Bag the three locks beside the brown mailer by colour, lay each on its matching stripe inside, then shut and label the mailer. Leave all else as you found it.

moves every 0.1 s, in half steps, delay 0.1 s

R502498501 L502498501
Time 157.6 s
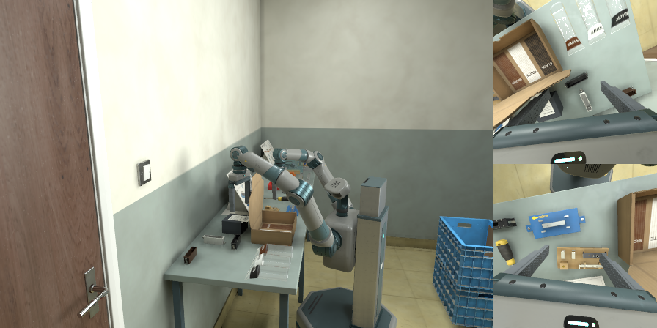C513 R550667771500600500449500414128e615620822 L491644655500600500449500414128e561617628

R502496501 L502496501
R502492501e498494499 L502490501e496494501
R502484499e498486501 L504484501e498486501
R504476499e498478501 L504474501e498476501
R504468501e498470501 L504466499e498470501
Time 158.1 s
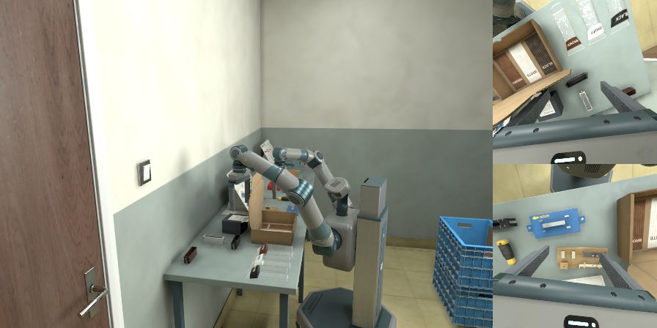C513 R550665771500600500449500414128e615619822 L491642655500600500449500414128e560616628

R502460501e498462501 L502458499e496462501
R502452501e498454501 L502450501e496454501
R502442501e498448499 L502444501e497446503
R502436499e497446497 L502436501e496444507
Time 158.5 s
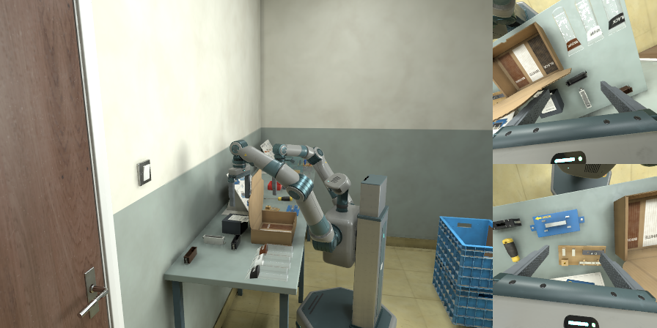C513 R550659771500600500449500414128e615613822 L491635655500600500449500414128e560610628

R502432501e496444495 L502430501e494442510
R502434501e497444497 L502432501e496442507
R502436501e498444499 L504436501e497442505
R504442499e498446499 L504442501e497444503
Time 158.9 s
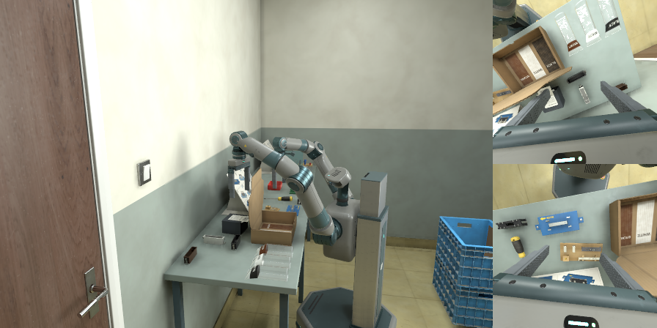C513 R550648771500600500449500414128e615603822 L491625655500600500449500414128e560601629

R504446499e496448501 L504446501e498446501
R504448499e498448501 L502446501e498446501
R502444501e496446501 L502444501e496446501
R502442501e498446501 L502440499e496446501
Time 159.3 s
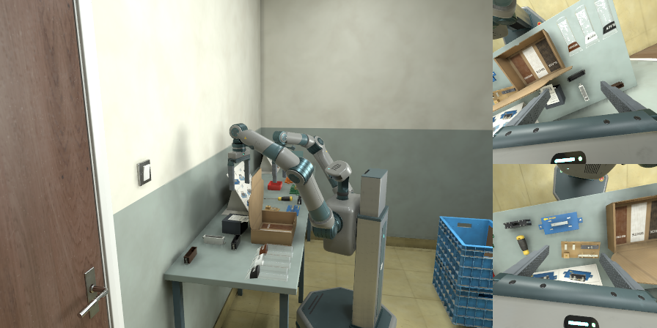C513 R550639771500600500449500414128e615594822 L491616655500600500449500414128e560592629

R502440501e498446499 L504438499e497444503
R502442501e498446499 L504442499e497446503
R502444501e498448499 L504444501e497446503
R502446501e498448501 L502446501e496448501
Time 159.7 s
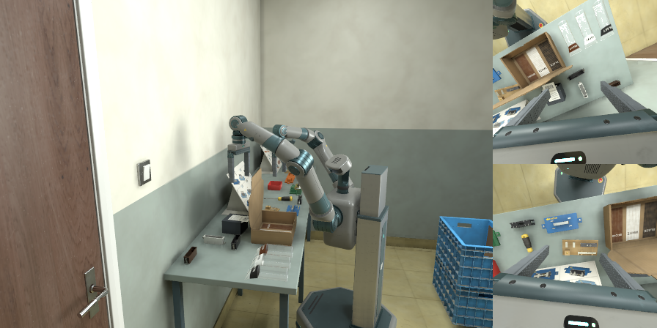C513 R550630771500600500449500414128e615585822 L491606655500600500449500414128e560582629

R502448499e496448501 L502446501e496448501
R504444499e496448501 L502442501e496446501
R504444501e496446501 L504442501e496446501
R504444501e498446501 L504442501e498444501
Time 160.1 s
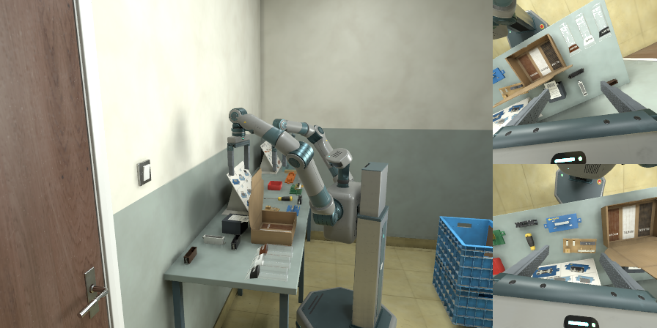C513 R550622771500600500449500414128e615576822 L491599655500600500449500414128e560574629

R502442501e498444499 L504442501e497444503
R502442501e498446499 L502442501e497444503
R502444501e498446499 L502442501e496446501
R504442501e498446499 L502442501e497446503
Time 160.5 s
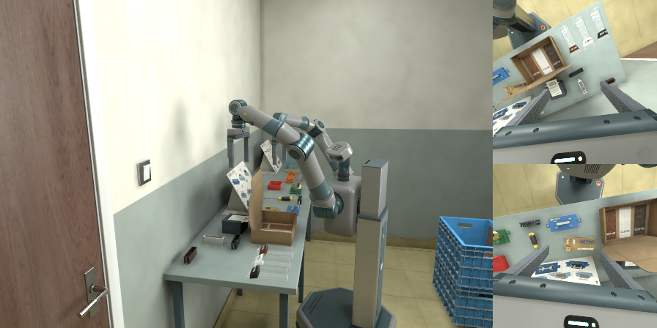C513 R550612771500600500449500414128e615567822 L491588655500600500449500414128e560564629

R504444501e498448501 L504442501e496446501
R504444501e496448501 L504444501e498446501
R502444501e496448501 L504442501e496446501
R502442501e496446499 L504442501e497444503
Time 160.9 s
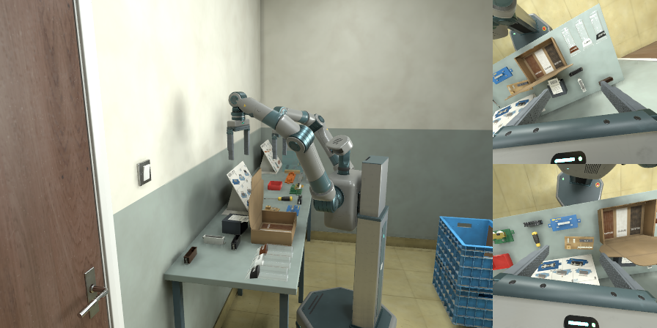C513 R550603771500600500449500414128e615558822 L491579655500600500449500414128e560555629

R502442499e498446499 L502440501e497444503
R504442499e498444499 L504442501e497444503
R504442501e498446499 L504442501e496444501
R504444501e498446501 L504444501e496446501
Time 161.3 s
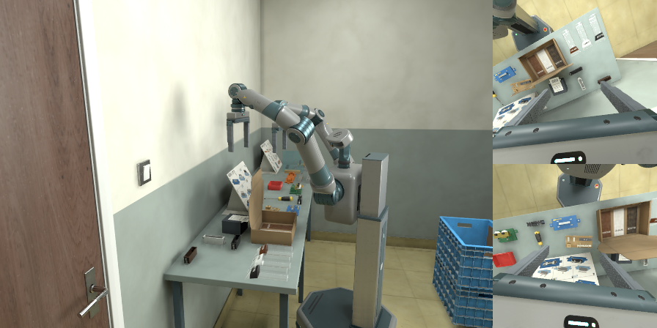C513 R550593771500600500449500414128e615549822 L491570655500600500449500414128e560546629

R502444501e498446499 L502442501e497446503
R502446501e496448501 L502444501e496446501
R502444501e496446499 L502442501e497446503
R504442501e496446501 L504442501e496446501
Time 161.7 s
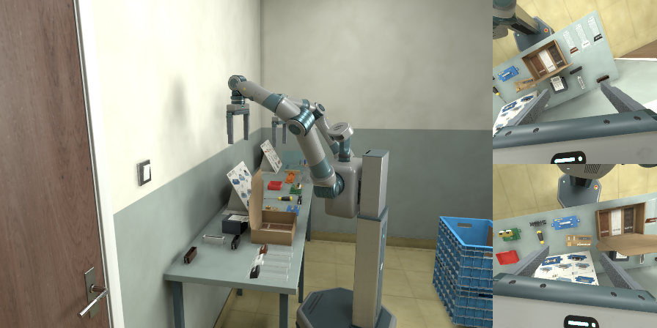C513 R550584771500600500449500414128e615540822 L491561655500600500449500414128e560537629

R504442501e498446501 L504442501e496444501
R504442501e498446499 L504442501e496444501
R504444501e496446501 L504444501e496446501
R504450501e496448501 L504448501e498446499
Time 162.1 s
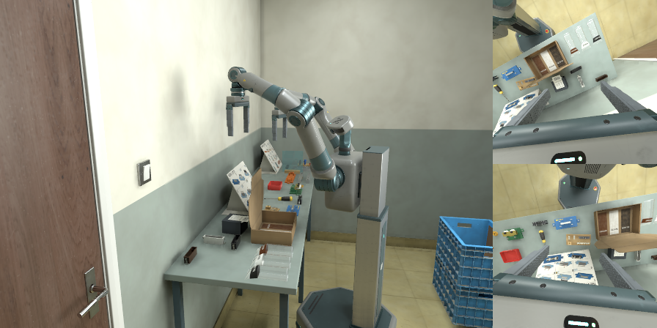C513 R550575771500600500449500414128e615530822 L491552655500600500449500414128e560528629

R504456501e497448503 L504454501e498448494
R502464501e497458503 L504462501e499458496
R502472501e496470501 L504472501e498470499
R502482501e496484499 L504480501e496482501
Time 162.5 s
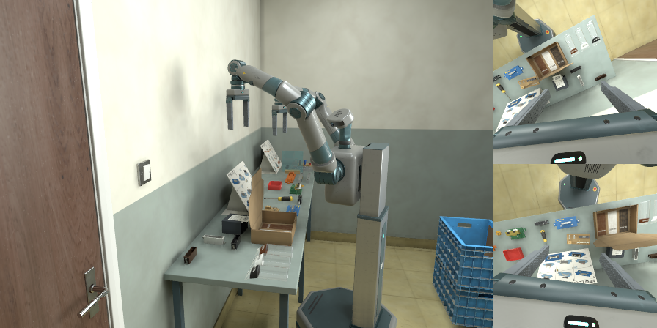C513 R550568771500600500449500414128e615522822 L491545655500600500449500414128e561519628

L502488501
hold
R504496501
hold
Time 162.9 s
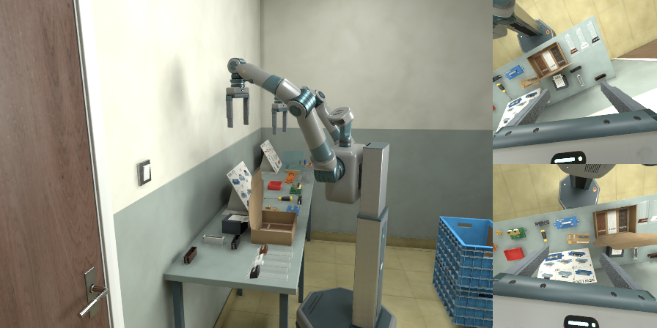C513 R550567771501600500449500414128e615520822 L491544655500600500449500414128e561517628

hold
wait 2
B500503502
B499511505
B498521510
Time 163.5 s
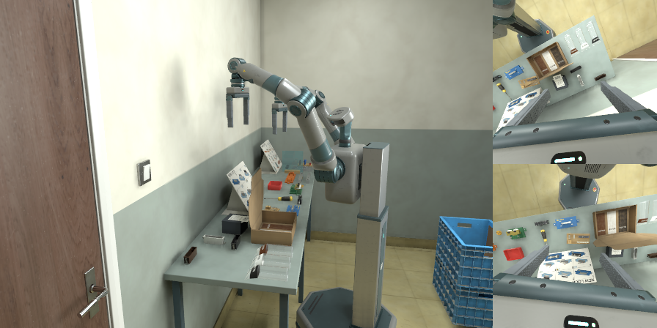C513 R550567770500600500449500414128e615519822 L491543654500600500449500414128e561517627

B498531515
B497540521
B496548525
B495555528
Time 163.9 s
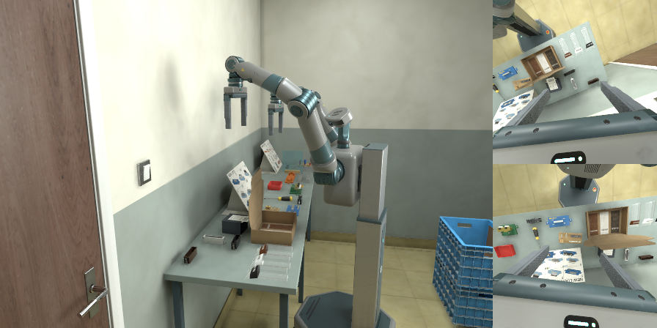C513 R542567753500600500454500411128e605519810 L488543635500600500454500411128e559517613

B495560530
B494564532
L504498499 B493566533
B493566534
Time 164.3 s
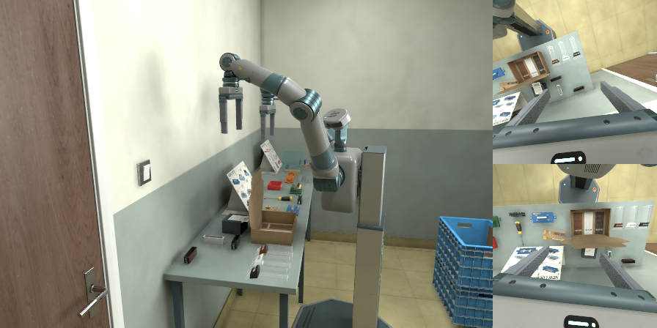C513 R528567720500600500461500408128e587519784 L486543598500600500462500408128e558517584

B494565534
B494563532
B495559530
B495553527
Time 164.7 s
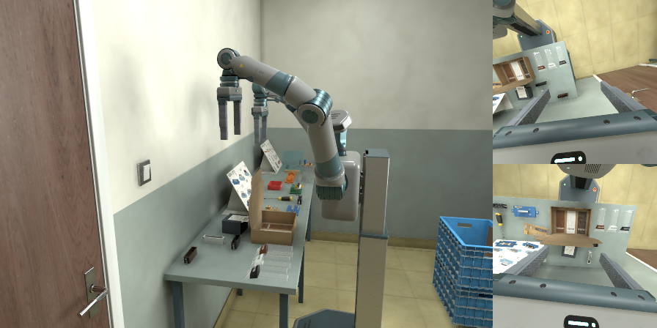C513 R517567684500600500470500404128e570519753 L487544558500600500471500404128e561517551

B496546523
B497538519
B498528515
B499518510
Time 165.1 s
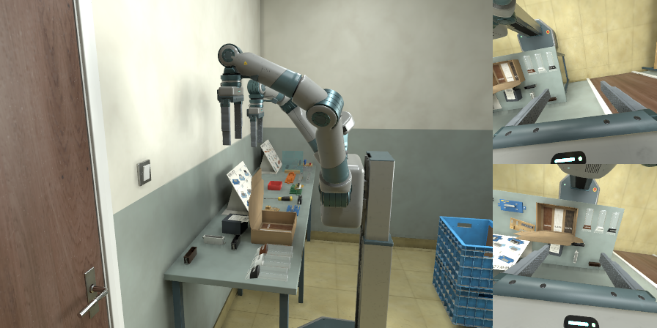C513 R512567659500600500477500403128e560519730 L490544531500600500477500403128e564517528

hold
hold
hold
hold
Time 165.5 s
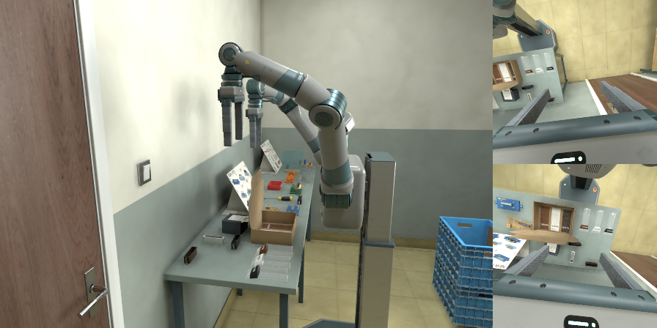C513 R511567656500600500478500403128e557520725 L490543528500600500478500402128e565517523

hold
hold
hold
hold
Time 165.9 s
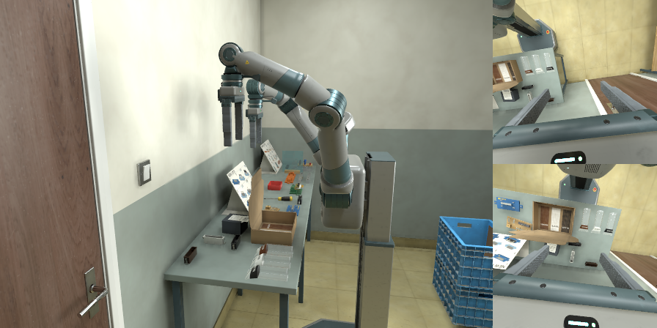C513 R511567655500600500478500403128e557519724 L490544527500600500478500402128e565517522

hold
hold
hold
hold
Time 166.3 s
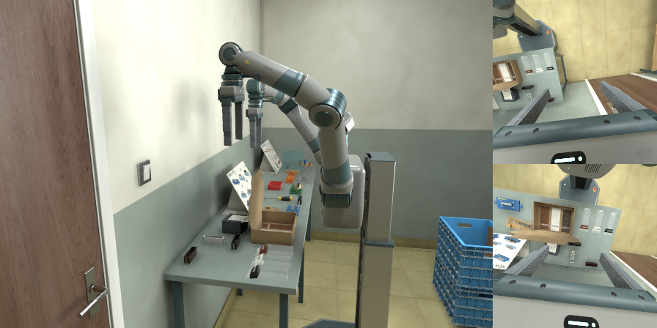C513 R511567656500600500478500403128e557519725 L490543528500600500478500402128e565517523

hold
R503494503 L503494503
R503486503e498490499 L504486505e494488502
R503476503e498478499 L504474505e496478501
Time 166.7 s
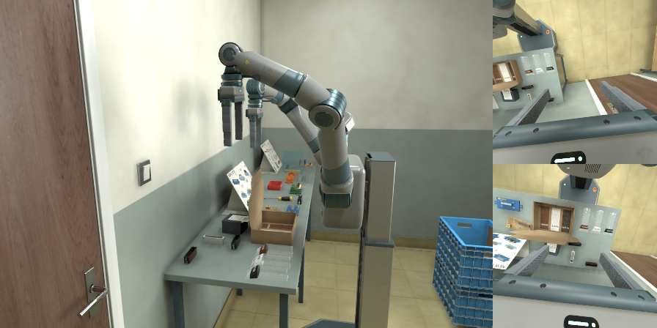C513 R511566655500600500478500403128e557519724 L490543527500600500478500402128e565517523

R505464503e496466499 L505462503e496464499
R504456501e496456499 L504452501e496456501
R504444501e497450497 L504444501e495448504
R502434501e498446494 L502434501e491444506
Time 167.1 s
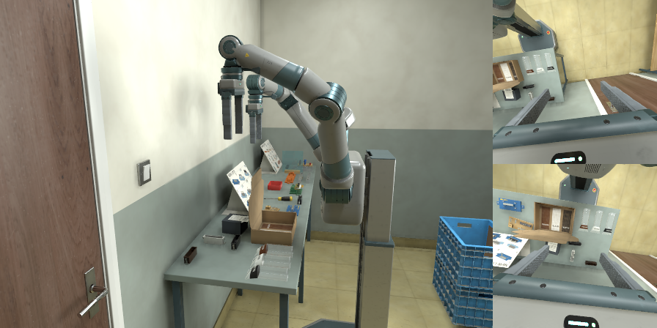C513 R511561656500600500478500403128e557515724 L490537527500600500478500402128e565512523

R503434503e498446494 L503434503e491444506
R503438503e497446497 L503436503e493444504
R503442503e497446497 L505440503e495444504
R504442501e497446497 L504440501e495444504
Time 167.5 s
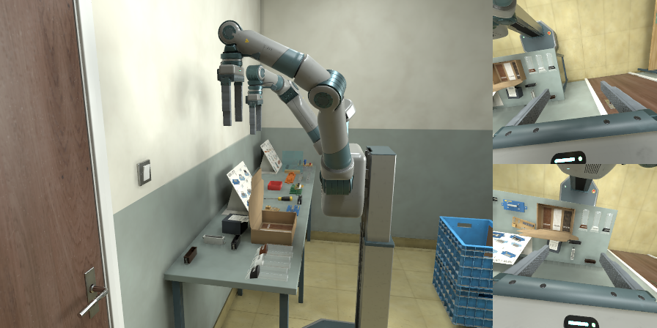C513 R511550656500600500478500403128e557505724 L490527528500600500478500402128e564503523

R504444501e496448499 L504444501e496446501
R504444501e496448499 L504444501e494446502
R503446503e496448499 L503446503e496448499
R503444503e498448499 L503442503e494446502
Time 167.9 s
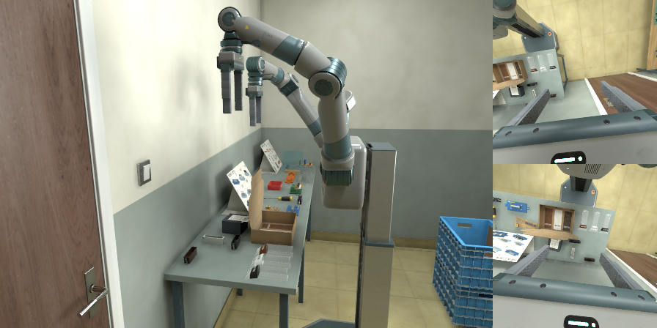C513 R511541655500600500478500403128e557496724 L490518527500600500478500402128e564494524

R503446503e498448499 L503444503e494446502
R505442503e497448497 L505442503e495446504
R504444501e497448497 L505444503e494448502
R504446501e495448497 L505444503e496448501
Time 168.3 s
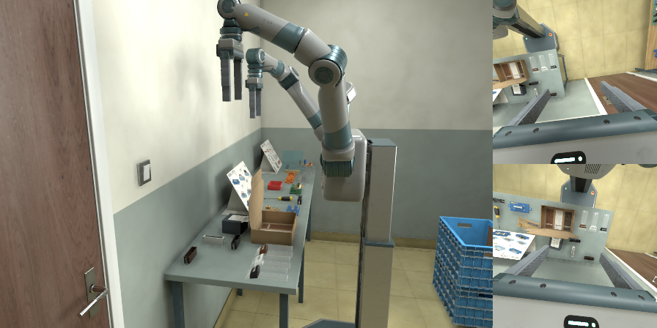C513 R511532656500600500478500403128e557487724 L490509527500600500478500402128e564485524

R502446501e495448497 L505444503e494446502
R503446503e496448499 L502446501e494446500
R503444503e496446499 L502444501e494446502
R503444503e496446499 L503444503e494446500
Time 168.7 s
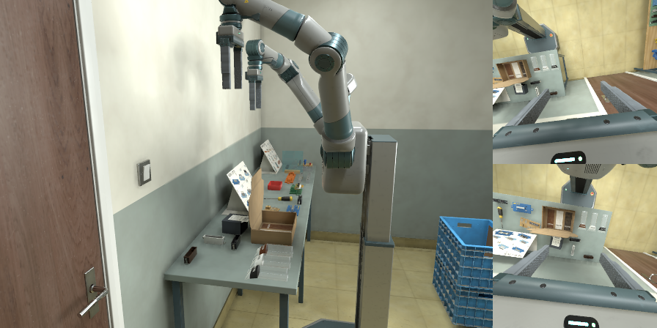C513 R511523656500600500478500403128e557479724 L490500527500600500478500402128e564476524

R505444503e496446499 L505444503e496446501
R505444503e497446497 L505442503e494446502
R504446501e498448499 L505444503e494446502
R504444501e497448497 L505442503e494446502
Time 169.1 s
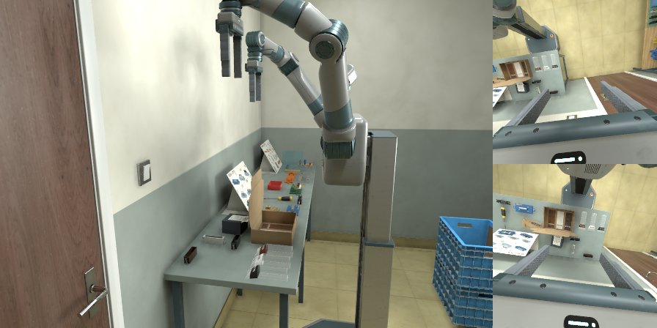C513 R511514656500600500478500403128e557470724 L490491527500600500478500402128e564467523

R502444501e495448497 L505442503e494446502
R503444503e495448497 L502442501e494446502
R503446503e496448499 L502444501e494446502
R505450503e496448501 L503450503e497448497
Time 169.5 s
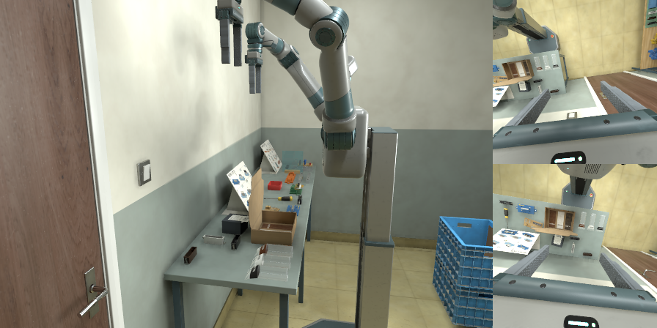C513 R511505656500600500478500403128e557461724 L490482527500600500478500402128e564458524

R505460503e494452502 L505460503e500452494
R505470503e496466501 L505470503e500466494
Le498480499
hold
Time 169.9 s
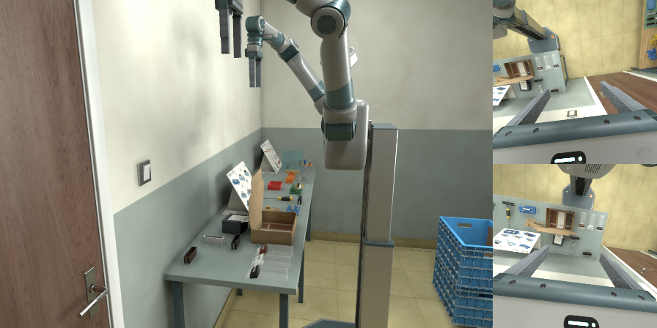C513 R511500656500600500478500403128e557452725 L490476527500600500478500402128e565450523

hold
hold
hold
L506496500
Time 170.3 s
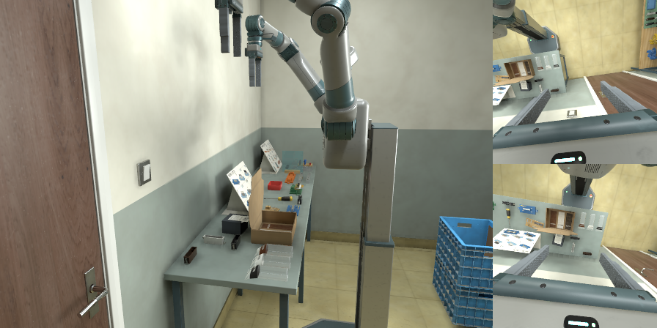C513 R511499656500600500478500403128e557451725 L490476527500600500478500402128e565449523

L510496497501502502500
L512496492
L513498486501504504500
L516500481504504505500
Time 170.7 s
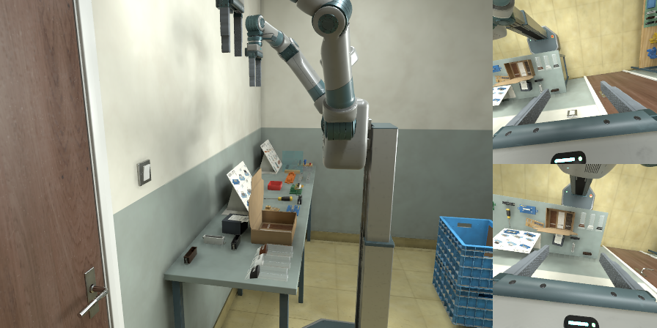C513 R511499656500600500478500403128e557451725 L491475526500600500477500403128e566449522

L518500474504504507500
L523500469504506507500
L526502466504508507500
L529504463505510509500
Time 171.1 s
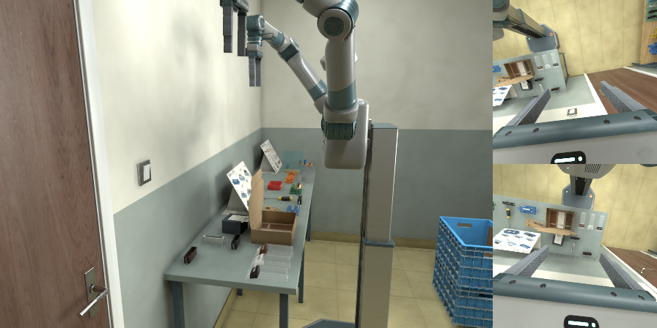C513 R511499656500600500478500403128e557451725 L493476522496600503474502403128e569451517

L530508459505510511500
L530510457506512513500e537532453
L531514454508514512500e538538450
L531516454506516515500e540542448
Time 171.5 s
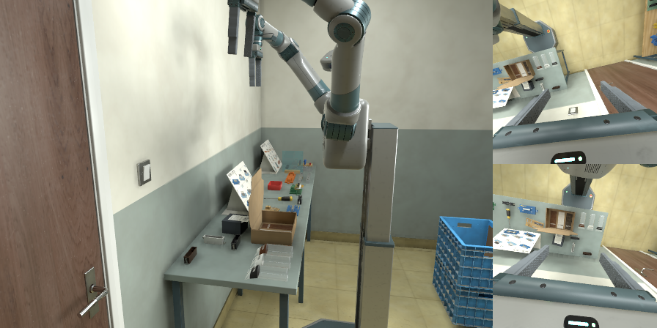C513 R511499656500600500478500403128e557451725 L497478515490599506468503405128e575456510

L529520453507518517500e539550444
L527524455507520517500
L525526456507520519500
L524530458506522521500
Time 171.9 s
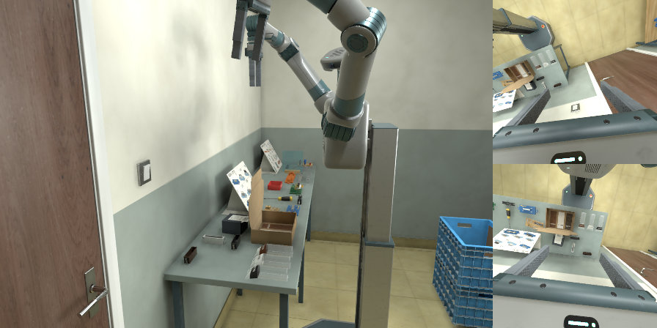C513 R511499656500600500478500403128e557451725 L501481507482598512458503409128e582464501

L519532462506524521500
L514536467504526524500
L509536473502528524500e519584447
L503536481503530526500e515588448
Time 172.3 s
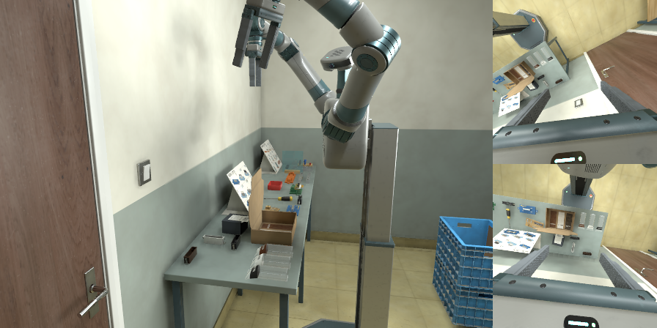C513 R511499656500600500478500403128e557451725 L504487500472594519446500416128e587477490

L498534486502532529500e508590452
L492532494500532531500
L486530502499534534500
L480524510497534534500
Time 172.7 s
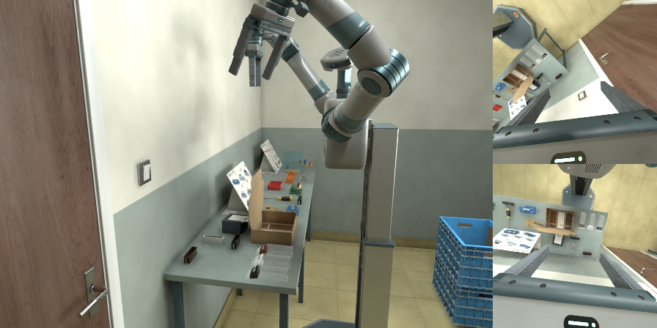C513 R511499656500600500478500403128e557452725 L503493497460588526432491427128e590492482

L474520519495536535500
L469516529493536535500
R503498503 L461516540493538535500
L454520552494538533500
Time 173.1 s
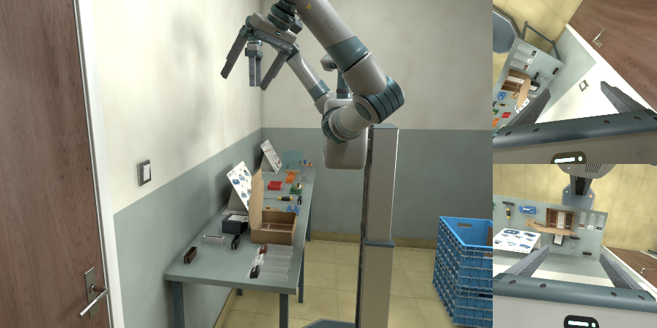C513 R511499656500600500478500403128e557452725 L498497500449580533422474442128e585508476

L444530567495536528500
L428558586503526510500e405580501
L414598602512506484500e389572510
L409632614518486460500e383566519
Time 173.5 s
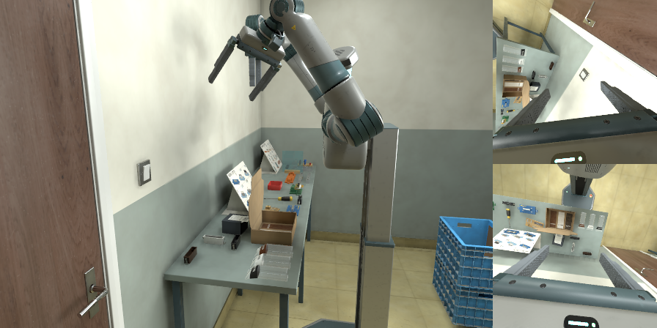C513 R511499655500600500478500403128e557452725 L488504511446573542417463457128e573523474

L415648621519472447500e383562528
Re495496497 L426646626516468444500e387552533
Re495500497 L442640630512468445500e390544538
L456632634507468448500e392540544
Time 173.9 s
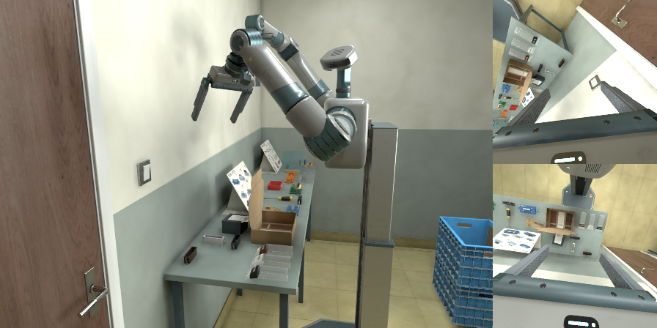C513 R511499656501600500478500403128e557451725 L473528530463582543418492443128e554533478

L469624637500470452500e393534550
L479618636496470455500e398528553
L489610634493472460500e402524558
L496604630490472463500e408522558
